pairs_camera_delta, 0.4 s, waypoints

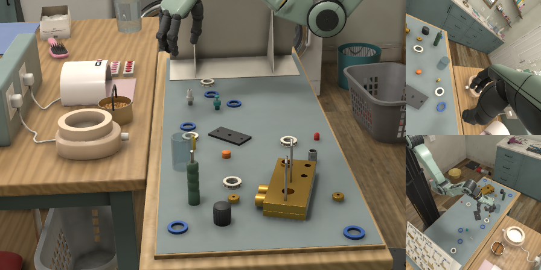R -52 -237 1742, -3 81 59, -69 41 -60, 60, tips 20 16 149, 31 95 150, 8 95 150, -13 48 80. Base. Camera 808, -3 -90 -44

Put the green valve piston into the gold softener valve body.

position x=+11 y=+90 z=-116 rotation rx=-4.9 ry=+12.8 rz=+5.6 grip=+1 thumb thumb_x=+0 thumb_y=+0 thumb_z=+0 index index_x=+0 index_y=+0 index_z=+0 middle middle_x=+0 middle_y=+0 middle_z=+0 ring ring_x=-1 ring_y=+0 ring_z=+0
